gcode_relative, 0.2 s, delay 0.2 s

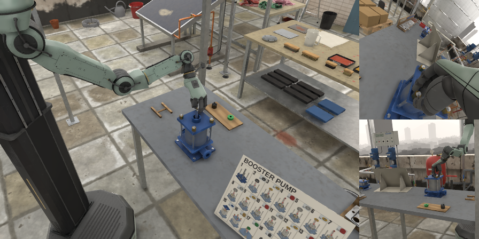R 593 419 212, 0 0 -100, 70 -72 0, 10, tips 16 42 148, 31 71 150, 8 70 149, -13 51 68. Base. Camera 850 -624 1049, -25 72 -65, 95 33 0

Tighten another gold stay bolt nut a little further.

G91 G1 X0.0 Y0.0 Z0.0 A0.0 B0.0 C0.0 S18.8
M100 (thumb) 1.1 -6.0 -0.2
M100 (index) 0.1 5.3 0.0
M100 (middle) -0.5 5.4 0.5
M100 (ring) 0.0 -1.1 2.0
